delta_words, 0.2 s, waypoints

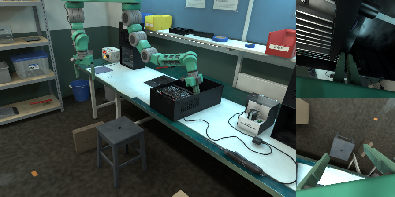R -400 485 1307, 0 100 0, -96 0 27, 104. L 321 586 1225, 25 94 -22, 77 -5 63, 8. Base. Camera 1454, 0 44 90, 100 -1 0

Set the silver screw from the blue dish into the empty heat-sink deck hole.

R right 0 L down 4 tipaway 0 close 8 B500500500
